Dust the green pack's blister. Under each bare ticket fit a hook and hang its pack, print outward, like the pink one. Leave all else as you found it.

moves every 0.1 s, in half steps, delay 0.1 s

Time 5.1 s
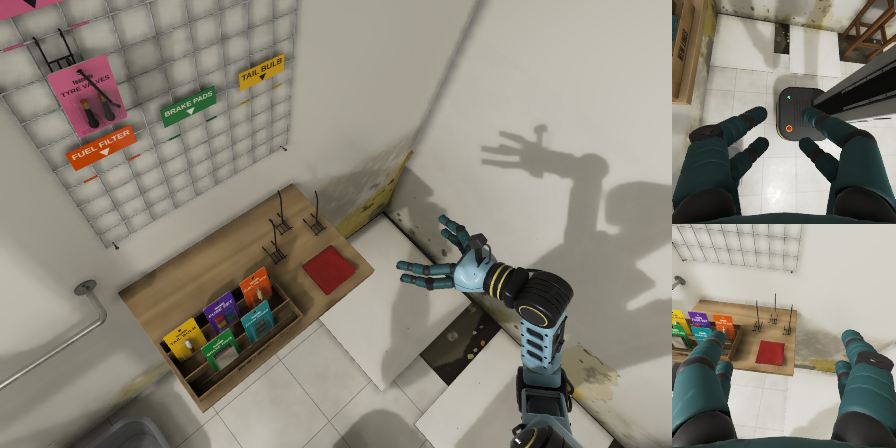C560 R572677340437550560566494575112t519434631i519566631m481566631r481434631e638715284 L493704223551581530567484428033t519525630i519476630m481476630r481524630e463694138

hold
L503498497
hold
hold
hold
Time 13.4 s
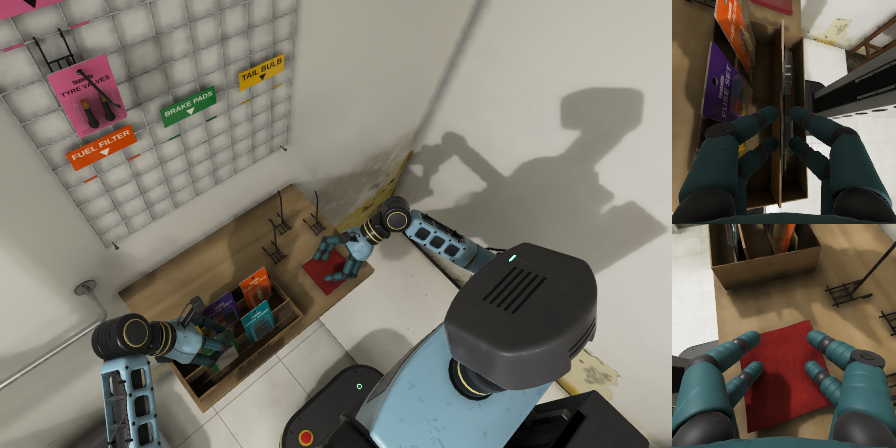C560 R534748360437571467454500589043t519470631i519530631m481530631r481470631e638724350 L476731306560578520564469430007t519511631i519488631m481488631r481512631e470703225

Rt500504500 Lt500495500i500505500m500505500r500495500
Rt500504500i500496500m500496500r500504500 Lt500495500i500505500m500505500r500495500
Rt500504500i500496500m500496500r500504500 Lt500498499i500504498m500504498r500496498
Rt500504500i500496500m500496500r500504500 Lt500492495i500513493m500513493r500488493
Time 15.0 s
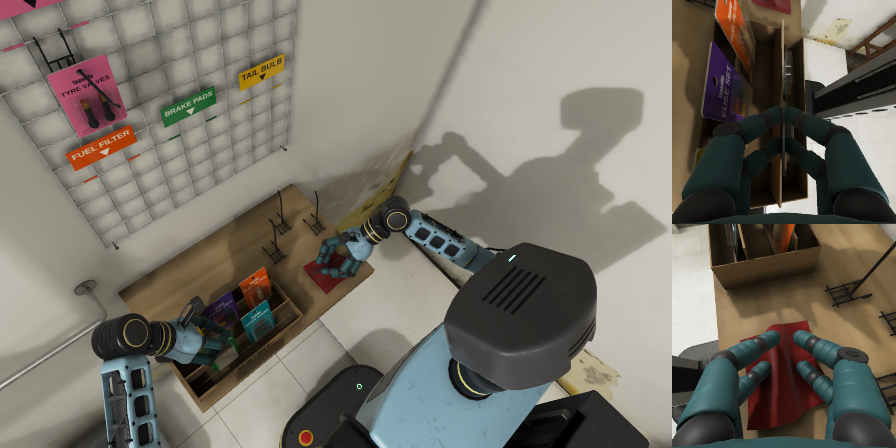C560 R534748360437571467454500589012t519490631i519517631m481522631r481478631e638724350 L476731306560578520564469430000t519505630i519494630m481494630r481506630e470703225

Rt500504500
Rt500504500
Rt500504500
Rt500504500
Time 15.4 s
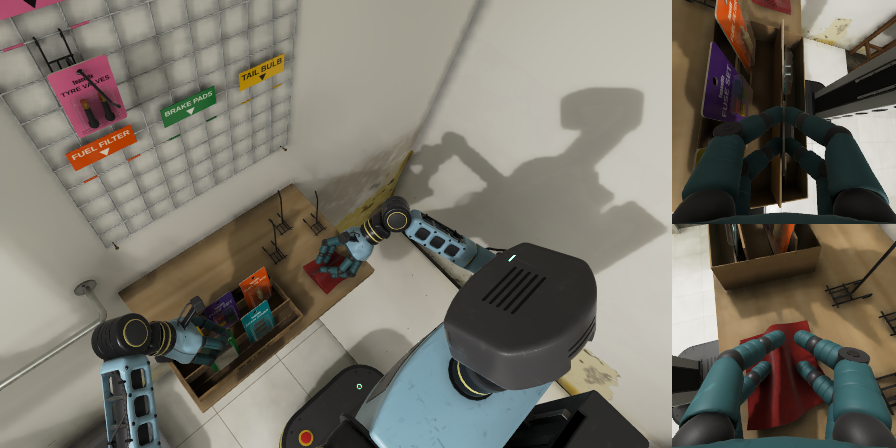C560 R534748360437571467454500589007t519494631i519518631m481522631r481478631e638724350 L476731306560578520564469430000t519505630i519494630m481494630r481506630e470703225

Rt500504500
Rt500503499i500494499m500493499r500507499
Rt500502500i500496500m500496500r500504500
Rm500496500r500504500
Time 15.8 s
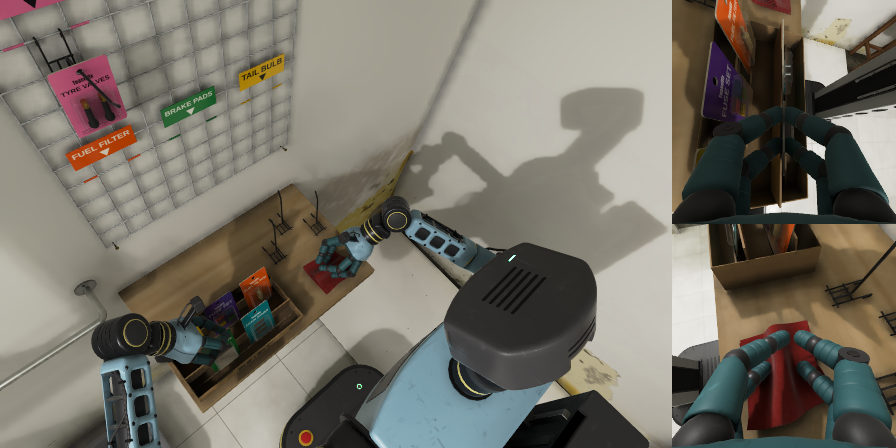C560 R534748360437571467454500589002t519499631i519517631m481521631r481479631e638724350 L476731306560578520564469430000t519505630i519494630m481494630r481506630e470703225

Ri500497501m500496501r500504501
Ri500496500m500496500
Ri500495500m500495500r500505500
Ri500494500m500495500r500506500
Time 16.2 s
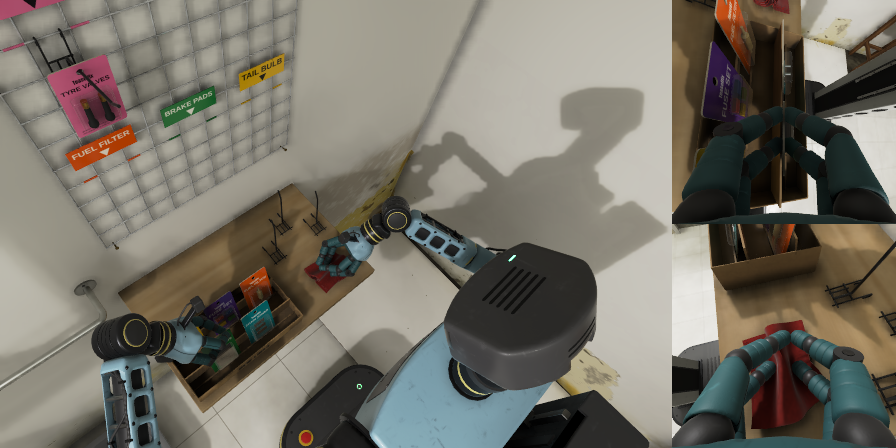C560 R534748360437571467454500589000t519499631i519514631m481516631r481484631e638724350 L476731306560578520564469430000t519505630i519494630m481494630r481506630e470703225

Rm500495500r500506500
Ri500493499m500495500r500506500
Ri500492499m500495500r500506500
Ri500492499m500494500r500506500
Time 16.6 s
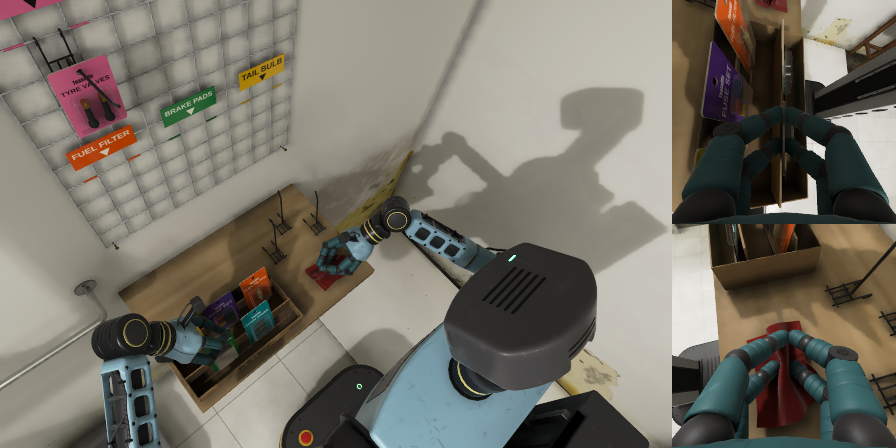C560 R534748360437571467454500589000t519498632i519511632m481511631r481489632e638724350 L476731306560578520564469430000t519505630i519494630m481494630r481506630e470703225

Ri500492498m500494499r500507499
Ri500491498m500493499r500508499
R500480500t500504498i500492497m500494498r500507497 L499478501501500501500
R500450500t500510495i500483492m500484493r500516492 L496450504504498504500
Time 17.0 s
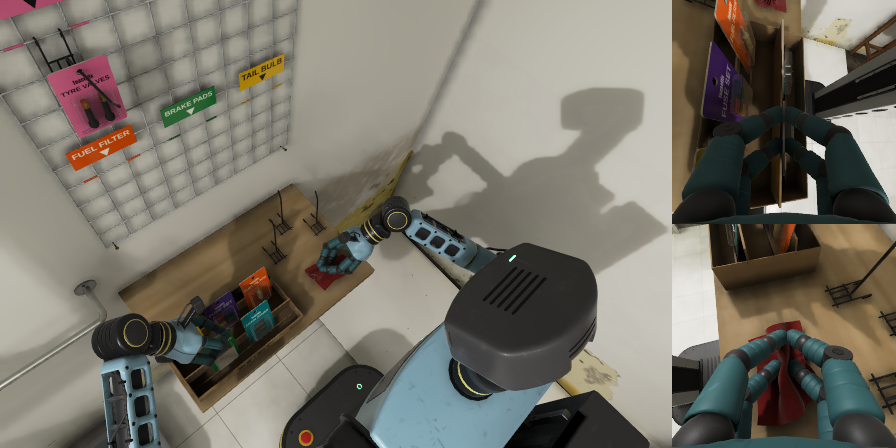C560 R534748360437571467454500589000t519497632i519509633m481510633r481491633e638724350 L476731306560578520564469430000t519505630i519494630m481494630r481506630e470703225

R499418499t500517491i500475486m500476487r500524486 L492420509506498505500
R497398494499502501500t500519490i500472483m500472484r500528484 L491400510506498505500e474460514
R490394491496508502500t500518490i500472483r500527484 L489398506504484501500e476454497
R478402485493516505500 L488404495503462494500
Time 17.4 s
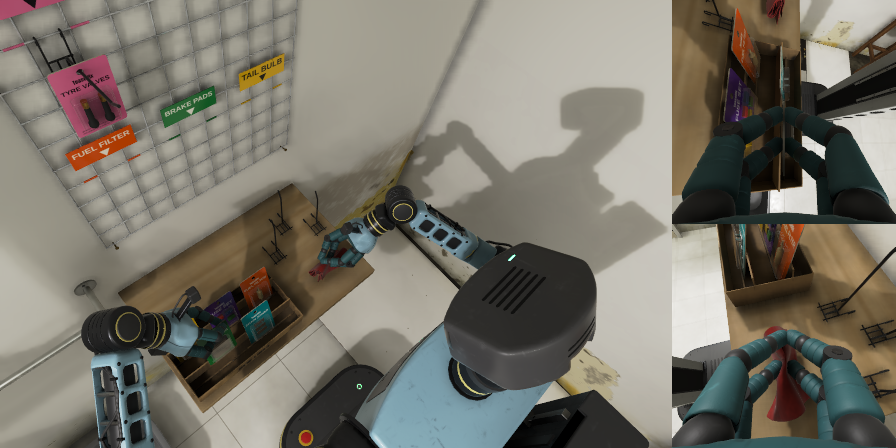C560 R533735360437571468455500589000t519498632i519508633m481509632r481492632e636723353 L474718308557579523566473429000t519505630i519494630m481494630r481506630e468700227

R469410480490524505500 L490422488502446486500
R463414475489528506500e448512507 L492440488502444483500
R461416472488530508500 L495454493503446481500
R458416472486532509500 L494462500503448481500e515490454
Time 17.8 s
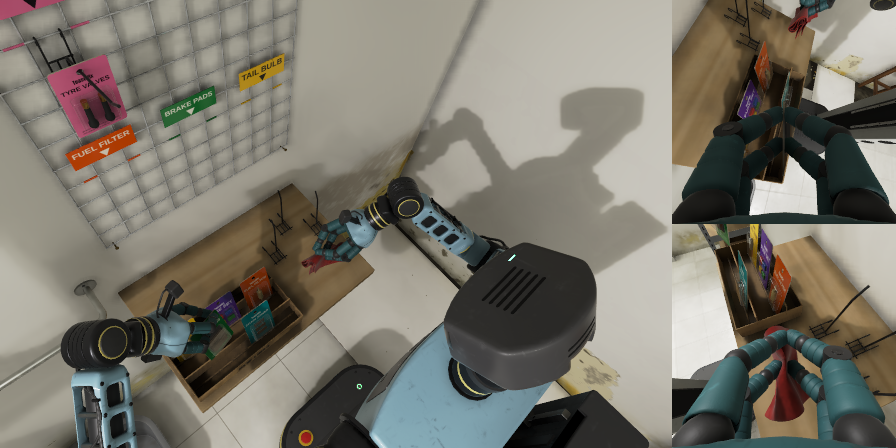C560 R528720357432568473466504594000t519498632i519508633m481509632r481492632e630723356 L472706307553575539581469450000t519505630i519494630m481494630r481506630e466693219

R455416472486532509500 L496468507503448479500
R454414474483532509500r500527484 L498472511503448476500
R454414474483530509500 L499474516506448473500
R454414474484530512500 L500478521506448473500
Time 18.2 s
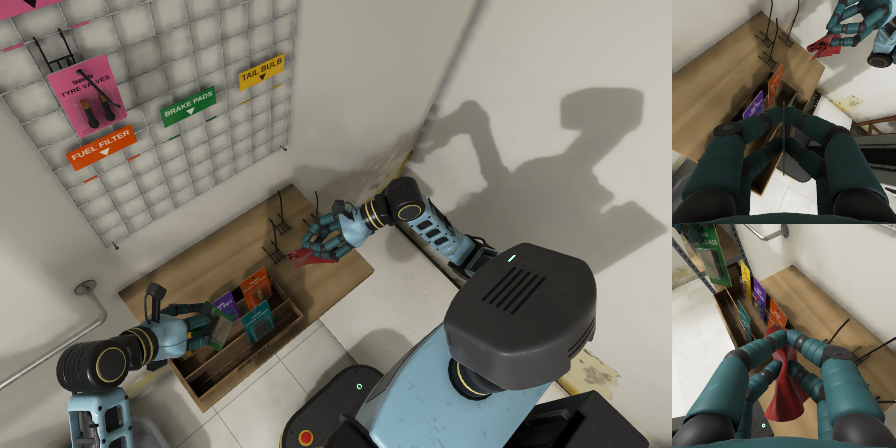C560 R520706353425563481484511598000t519498632i519508633m481509632r481492632e619724358 L471700309548568556588459474000t519505630i519494630m481494630r481506630e469691212

R455414475484530512500 L501480525507450471500
R456416474484530512500 L503484530507454471500
R461416472484530512500 L504486531509456470500
R465418470484528512500 L503486535510456468500
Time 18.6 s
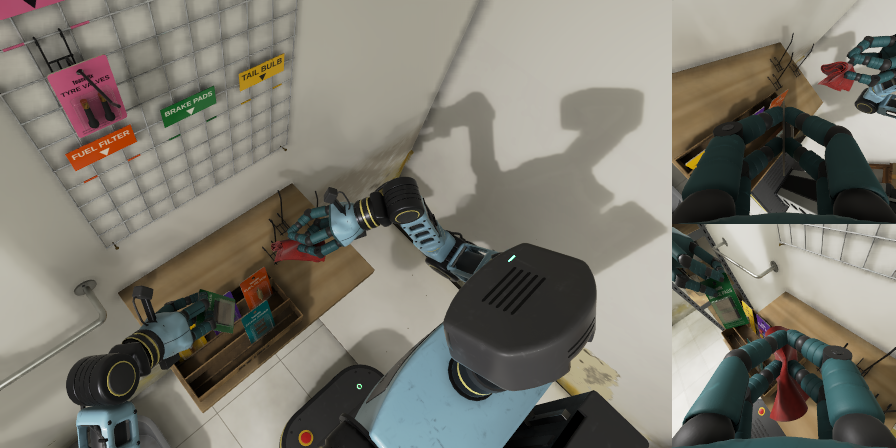C560 R512692349418557489500519598000t519498632i519508633m481509632r481492632e604723359 L471697314540558570584446497000t519505630i519494630m481494630r481506630e471691207

R473434476488522510500 L506486538511456467500
L506488544512456463500t500488494i500522487m500522487r500481489
L508488548514458461500
L510488555517458458500
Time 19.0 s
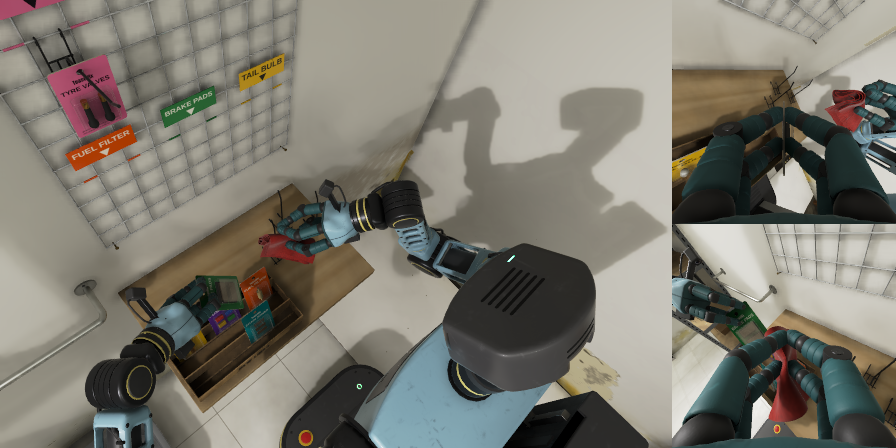C560 R507683345415552495510525596000t519498632i519508633m481509632r481492632e592719359 L471695320531547583570430513000t519506630i519494630m481494630r481506630e474693205

R503498500499500501500 L510488555517460458500
L511488553518462460500
L509492541514472470500
L508494524509484481500
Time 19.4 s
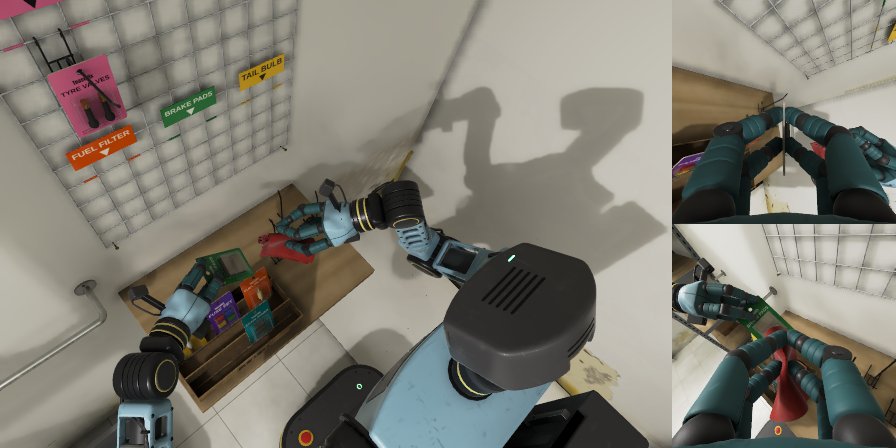C560 R507682345415552495510526596000t519498632i519508633m481509632r481492632e591719359 L471693330521533592548415520000t519506630i519494630m481494630r481506630e474696207

hold
hold
hold
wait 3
L503500500
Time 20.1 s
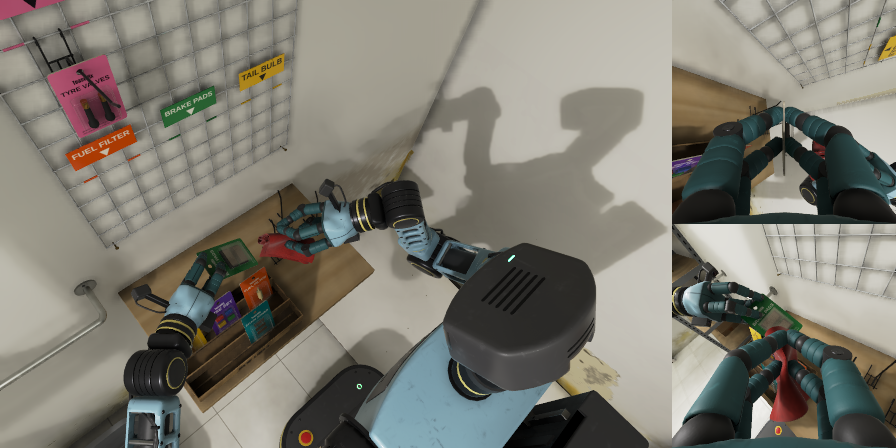C560 R507682345415552495510526596000t519498632i519508633m481509632r481492632e591720359 L472693332518529594543412519000t519506630i519494630m481494630r481506630e475698208

hold
hold
L503498500
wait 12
R473500497497500500500
R442500493494500500500
R416500488493500502500
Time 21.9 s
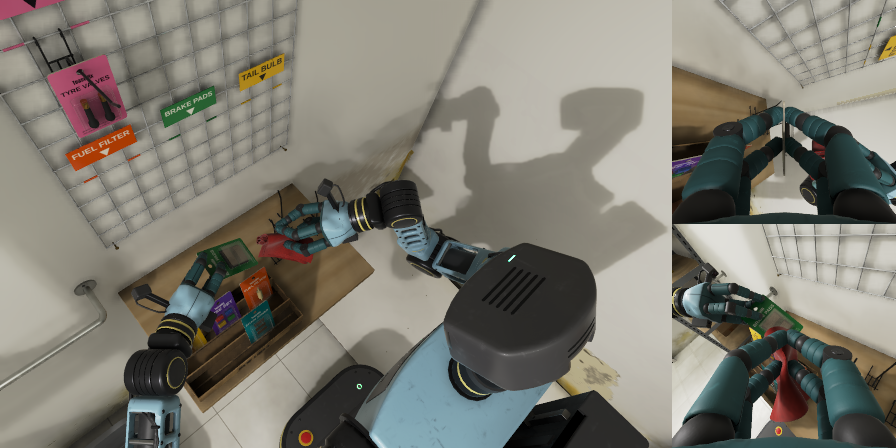C560 R505682345415552494510527596000t519498632i519508633m481509632r481492632e591719359 L472693332518529594543412519000t519506630i519494630m481494630r481506630e475698208

R407500489492500500500
R406500487492500500500
R410502486
R435518476496502502500
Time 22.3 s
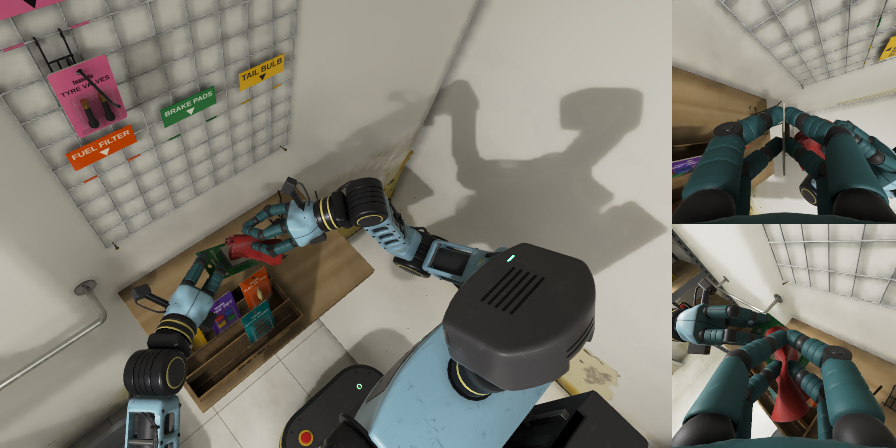C560 R490683343415552492510531594000t519498632i519508633m481509632r481492632e582716357 L472693332518529594543412519000t519506630i519494630m481494630r481506630e475698208

R462534468
R484536470 Lt500486493r500479488
R495530482
R508528500 L504498501
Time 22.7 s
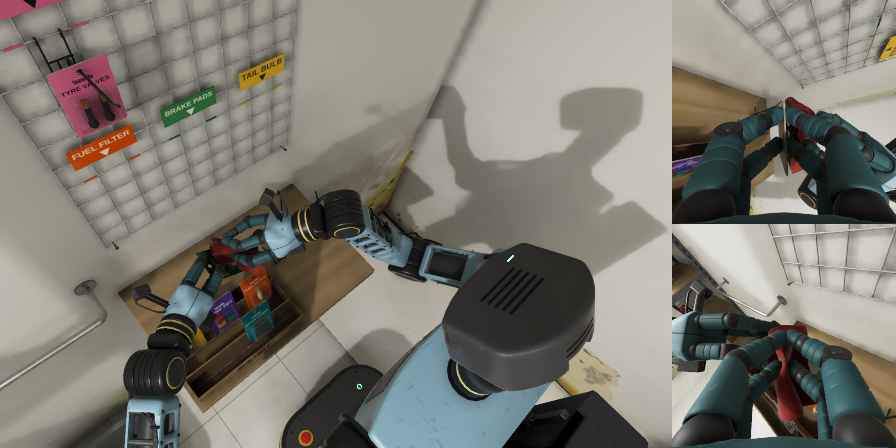C560 R482687339415551492510532594000t519498632i519508633m481509632r481492632e578716353 L472693332518529594543412519000t519506630i519494630m481494630r481506630e475698208

R519530518
R530534527
R530530527
R511514515
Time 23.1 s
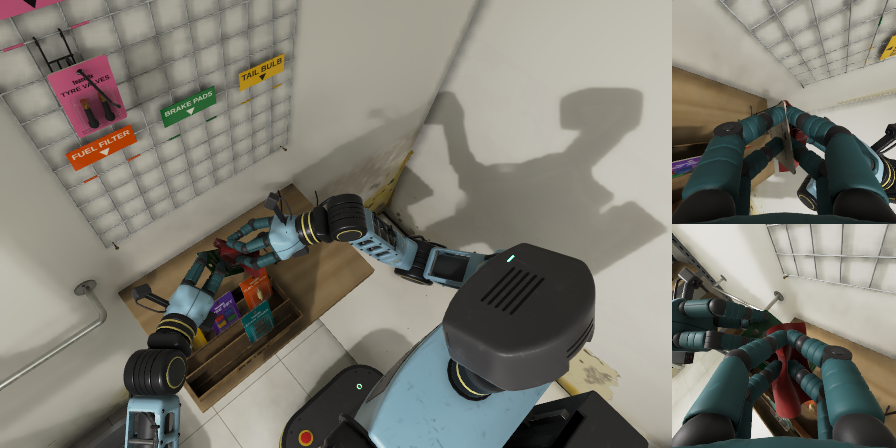C560 R485692341414551492510532594000t519498632i519508633m481509632r481492632e583719353 L472693332518530594543412519000t519506631i519494630m481494630r481506630e475698208

R487492499
R471476484
R471470479
R485488492
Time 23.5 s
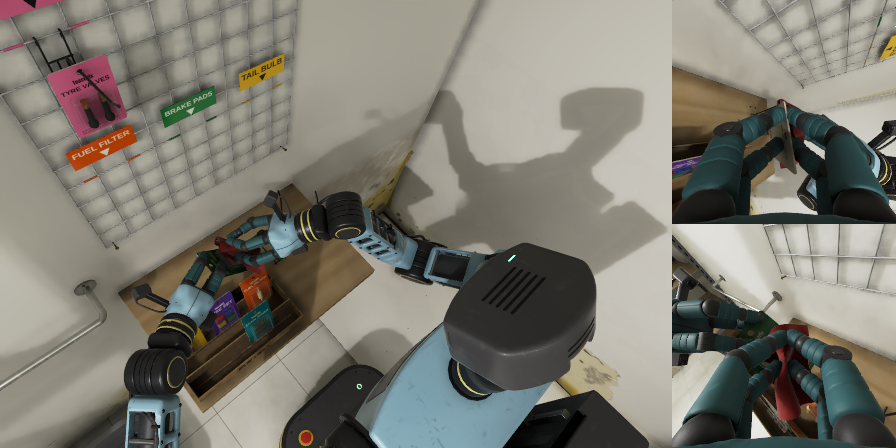C560 R483691341415551492510532594000t519498632i519508633m481509632r481492632e583719353 L472693332518530594543412520000t519506631i519494630m481494630r481506630e475698208

R503508514
R518524530
R523528532
R508514518
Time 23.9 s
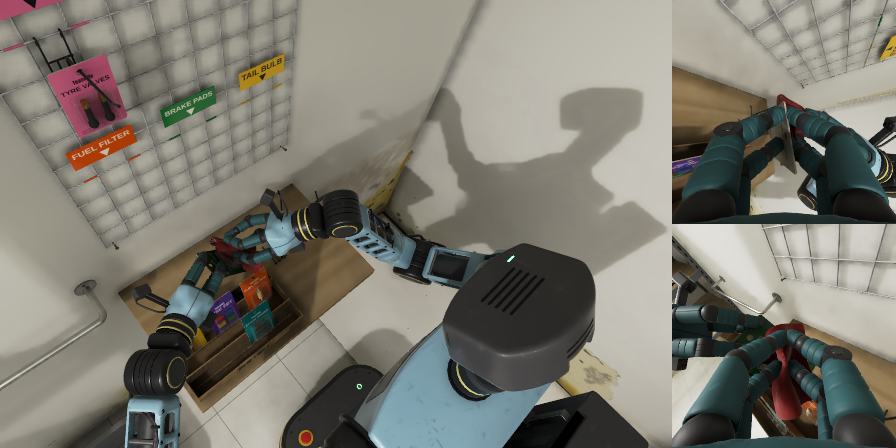C560 R483692343415551492510533594000t519498632i519508633m481509632r481492632e582719353 L472693332518530594543412520000t519506631i519494630m481494630r481506630e474698208

R487492499e487488505
R472476483
R471470479
R484486494
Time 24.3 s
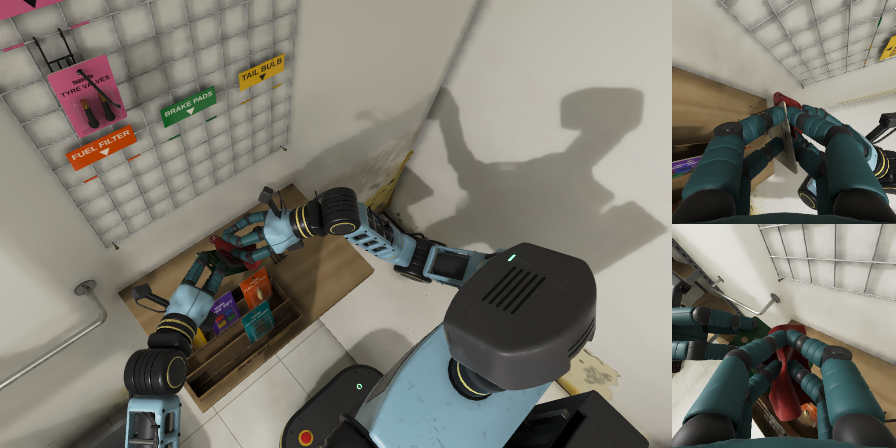C560 R481691343415551492510532594000t519498632i519508633m481509632r481492632e582718354 L472693332518530594543412520000t519506631i519494630m481494630r481506630e475697208

R502508515
R520526529
R528526531
R536486522
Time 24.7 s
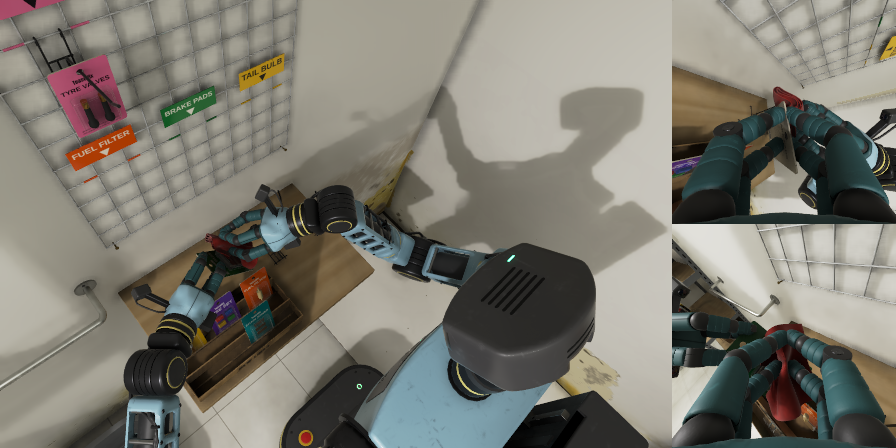C560 R481693345415551492510532594000t519498632i519508633m481509632r481492632e581718354 L472693332518530594543412520000t519506631i519494630m481494630r481506630e475697208

R547446511
R574436502
R602452495 Li500521488m500521488r500478487
R626472493
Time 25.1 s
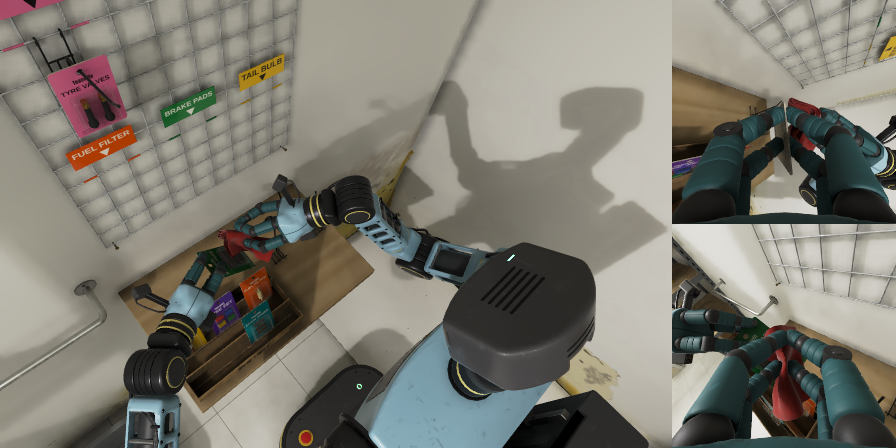C560 R489686347414551492510532594000t519498632i519508633m481509632r481492632e584717356 L472693332518529594543412519000t519506631i519494630m481494630r481506630e475698208

R627484492e561520513
R594490492
hold
R518498498
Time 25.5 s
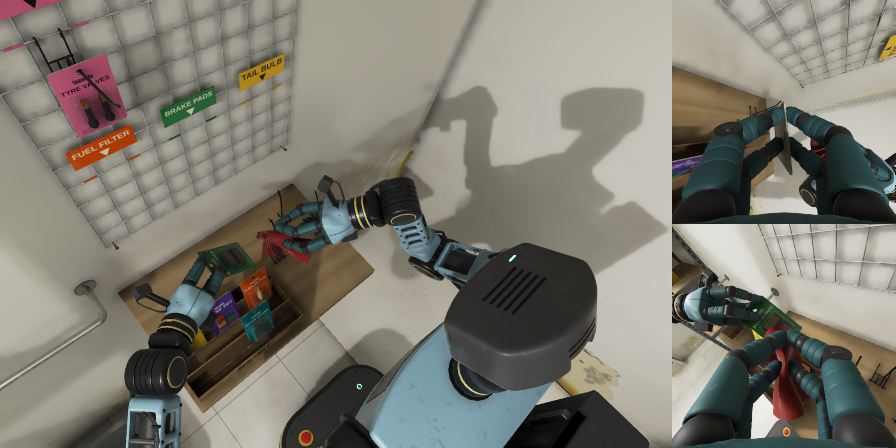C560 R507683346414551492510532594000t519498632i519508633m481509632r481492632e593721358 L472693332518529594543412519000t519506631i519494630m481494630r481506630e475698208

hold
hold
hold
hold
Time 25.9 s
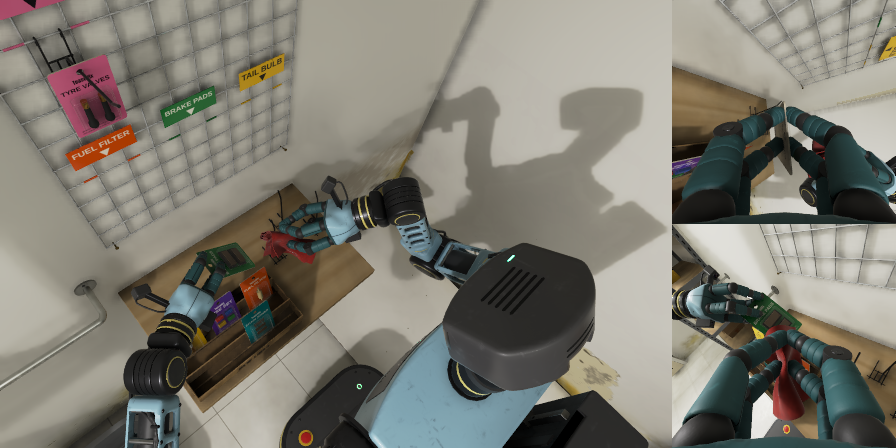C560 R508683346414551492510533594000t519498632i519508633m481509632r481492632e593721358 L472693332518529594543412519000t519506631i519494630m481494630r481506630e475698208

hold
R506500500
hold
hold
hold
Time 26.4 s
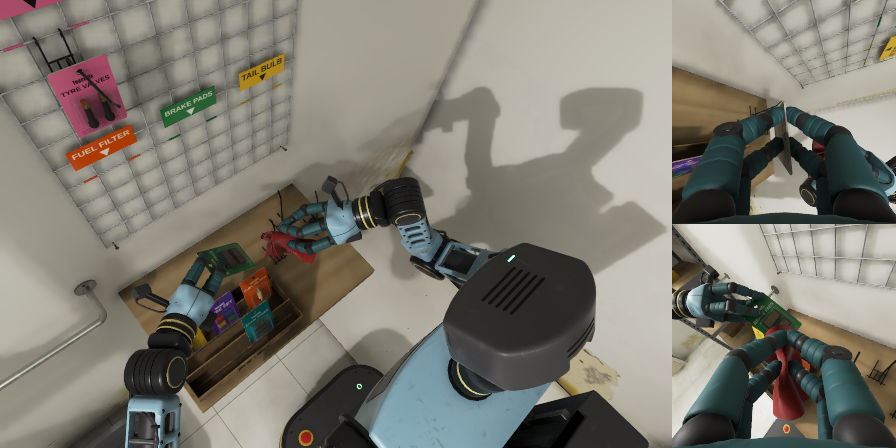C560 R508683346415551492510532594000t519498632i519508633m481509632r481492632e594721358 L472693332518529594543412519000t519506631i519494630m481494630r481506630e475698208

R503498500
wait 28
R513524509506490497500 L486488474500506506500m500520489r500478486
R526548519512482492500 L471476449499514510500
R538568524517474491500 L457468428501522514500
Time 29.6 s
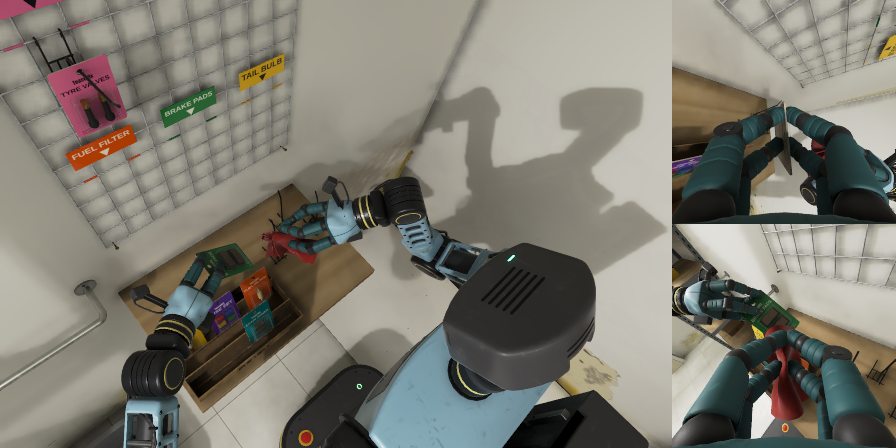C560 R509685347415552491509531595000t519498632i519508633m481509632r481492632e594721359 L470692330519530594544412519000t519506630i519494630m481494630r481506630e475698207

R544572524519472491500 L455464421502526515500
R546574523519470491500 L452462419502526515500
R548576525519470491500 L451462417502526515500
R549576523519470491500 L451462417502526515500
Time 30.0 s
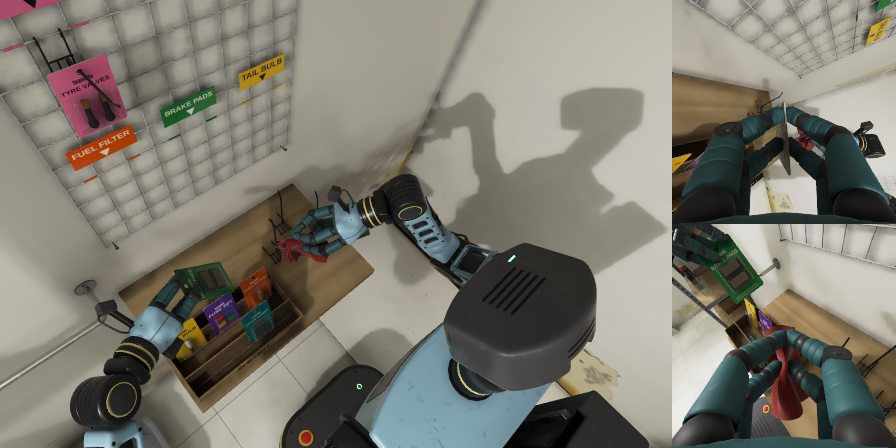C560 R516697350420558483494521598000t519498632i519508633m481509632r481492632e607724359 L463687317529531590553416512000t519506630i519494630m481494630r481506630e478698204

R549578523519470491500 L451460417505526515500
R548576522518470492500 L451460417505526515500
R546576523518468492500 L450462416505528515500
R544574524517468494500 L451462417505528515500
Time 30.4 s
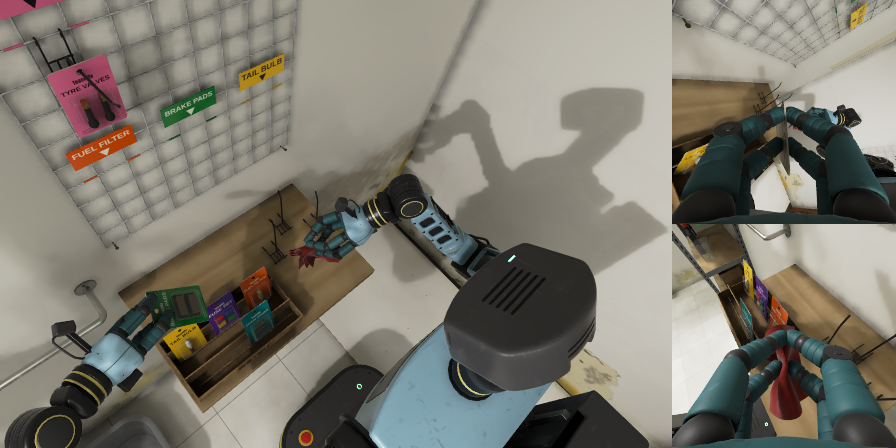C560 R523710354426563476478511597000t519498632i519508633m481509632r481492632e620724358 L454681304539532586561421502000t519506630i519494630m481494630r481506630e477698204

R544574524515468492500 L451462417503528514500
R542574522514470494500 L452462419505526513500
R539574519514472494500 L456464424505524513500
R532580516511478497500 L469474445505518510500
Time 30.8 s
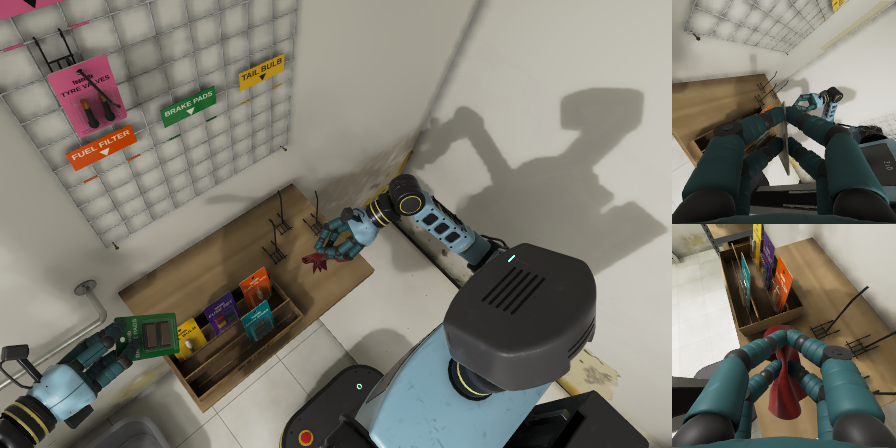C560 R530722358434568469461504592000t519498632i519508633m481509632r481492632e630723357 L446675290549533581567426490000t519506630i519494630m481494630r481506630e474693205

R522584512508486497500 L484486470503510506500
R513588506504492498500 L497494489
R509588502
R504584501
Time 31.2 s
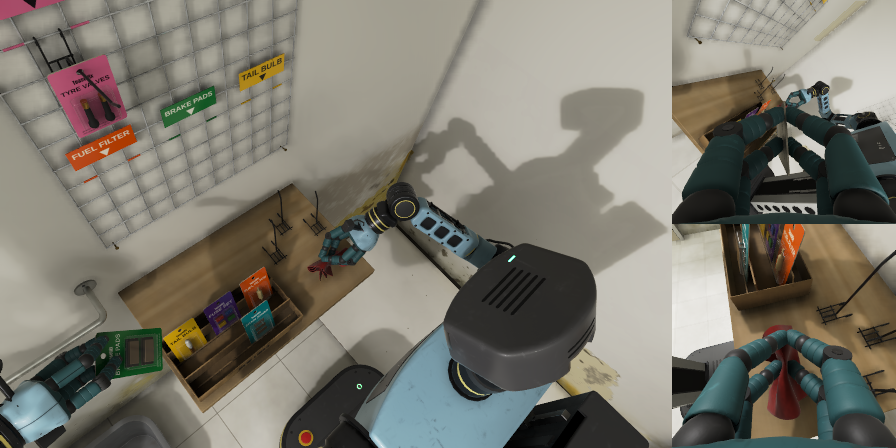C560 R534736360437570467454501589000t519498632i519508633m481509632r481492632e636722354 L443673285553534578568428485000t519506630i519494630m481494630r481506630e472689206

R503576500m500474484r500526484
R503554500t500508494i500482489m500483490r500517490
Rt500491498i500501496m500501496r500499496
Rt500480499i500515498m500514499r500485499
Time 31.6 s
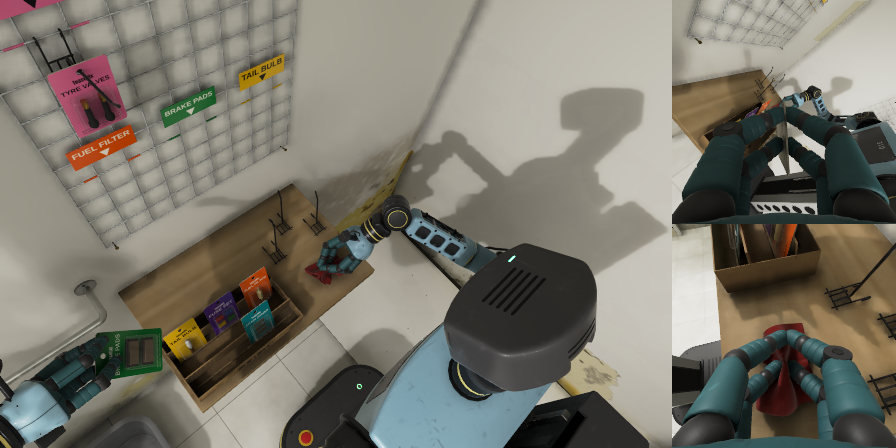C560 R534748360437570467453501588000t519497631i519508632m481509632r481492632e638724350 L443673285553534578568428485000t519506630i519494630m481494630r481506630e471689206

R503506500t500480501i500517500m500516500r500483500
Ri500514501m500517501r500482501
Rm500515501r500486500
Rm500511501r500488501
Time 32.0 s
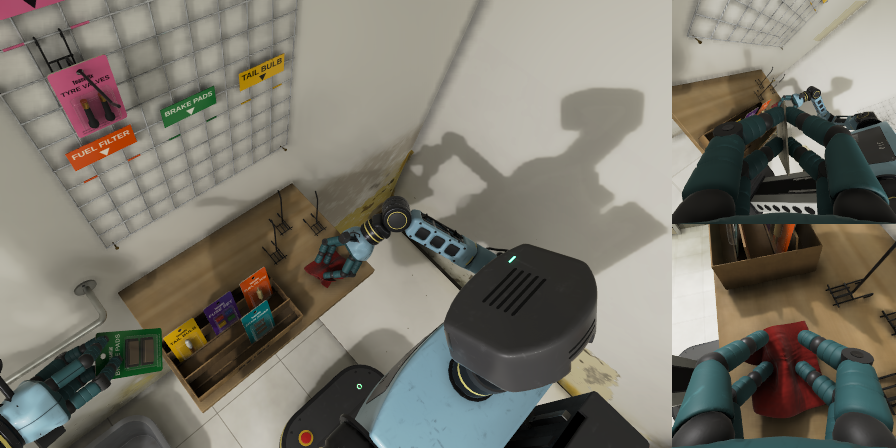C560 R534748360437571467454500589030t519477631i519522631m481522630r481479630e638724350 L443673285553534578568428485000t519506630i519494630m481494630r481506630e471689206

hold
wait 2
Rm500501501r500495502
R504488501t500496500i500504500m500505501r500491502
R506464503
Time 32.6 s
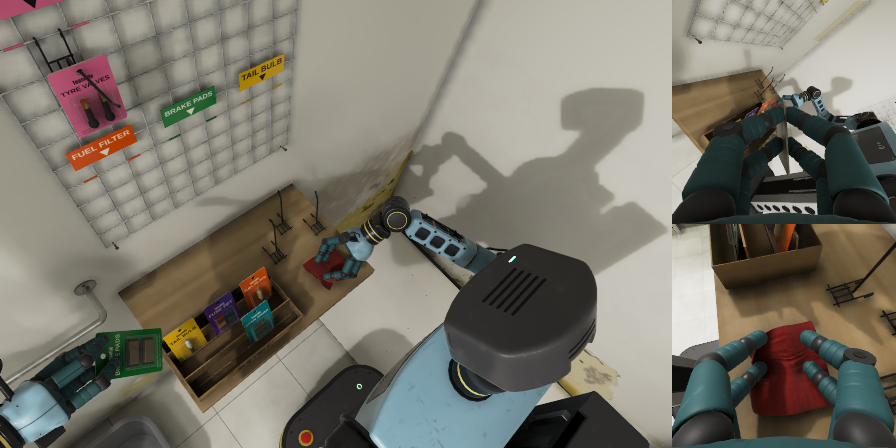C560 R534748360438571467454501589032t519476632i519524631m481529631r481473630e638724350 L443673285553534578568428485000t519506630i519494630m481494630r481506630e471689206

R506438505500504500500t500499500i500501500m500502501r500495501
R503420506501512499500m500497500r500502500e491496516
R495426506500522497500i500499500m500494500r500507500
R483444506498536496500m500495499r500507499
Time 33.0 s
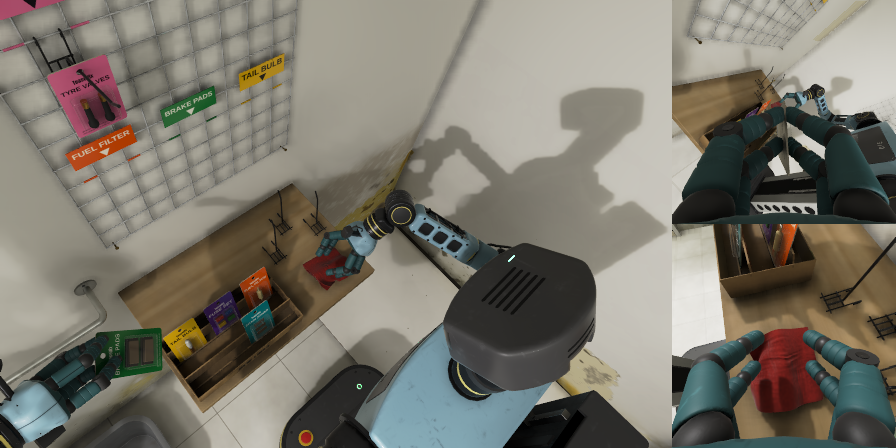C560 R534741360437571468455501590037t519473632i519526631m481531632r481467632e638723352 L443673285553534578568428485000t519506630i519494630m481494630r481506630e471689206

R473464505498544496500
R469476504498548496500
R469480504500550497500m500499500
R471480506499550499500
